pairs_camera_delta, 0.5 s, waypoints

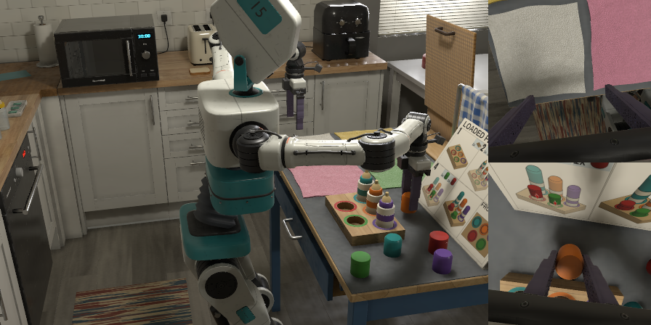R 507 122 1761, 3 91 42, 18 41 -90, 44. L 188 -159 2135, 3 91 42, 17 41 -90, 128. Base. Camera 1776, -3 -91 -42

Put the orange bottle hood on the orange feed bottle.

R: position x=-35 y=-94 z=-50 rotation rx=+0.0 ry=+0.0 rz=+0.1 grip=-6 | L: position x=+0 y=+0 z=+0 | base forward=+0 left=+0 turn_left=+0.0
